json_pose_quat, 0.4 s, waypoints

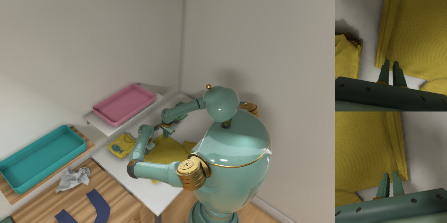R 519 -122 819, 10 0 -100, 100 0 10, 9. L 521 69 820, 10 -1 -99, -99 0 -10, 10. Base. Camera -252 766 2106, 48 -56 -67, -75 -66 1
{"right": {"position": [0.519, -0.122, 0.819], "rotation": [0.035, 0.707, 0.705, 0.034], "gripper": 0.009}, "left": {"position": [0.521, 0.069, 0.820], "rotation": [0.033, -0.705, 0.708, -0.038], "gripper": 0.010}, "base": [0.000, 0.000, 0.000]}

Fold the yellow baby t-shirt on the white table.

{"right": {"position": [0.511, -0.122, 0.802], "rotation": [0.019, 0.709, 0.705, 0.020], "gripper": 0.000}, "left": {"position": [0.514, 0.069, 0.802], "rotation": [0.021, -0.705, 0.708, -0.025], "gripper": 0.000}}
